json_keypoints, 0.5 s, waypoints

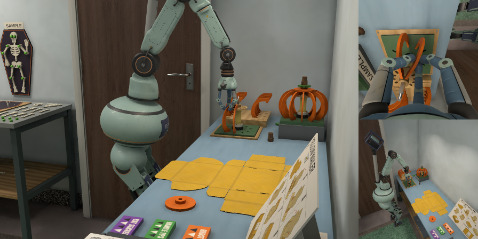R 363 2 914, 1 -2 -100, -76 64 -3, 10, tips 0 -16 146, 10 6 144, -9 7 144. Base. Camera 447 -1857 1307, -16 96 -24, 99 17 -1
{"arm": {"points": [361.4, 5.0, 1034.0, 374.4, -7.2, 914.4, 351.8, 11.8, 913.7], "thumb": [0.0, -15.6, 146.3], "index": [9.5, 6.4, 144.0], "middle": [-9.0, 6.6, 144.2]}, "base": [0.0, 0.0, 0.000]}

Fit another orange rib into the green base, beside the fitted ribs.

{"arm": {"points": [363.3, 33.0, 1074.7, 378.0, 15.9, 955.2, 351.2, 45.0, 954.3], "thumb": [0.0, -18.1, 146.3], "index": [14.9, 9.1, 146.2], "middle": [-14.8, 9.2, 146.4]}, "base": [-0.1, -0.1, 0.000]}
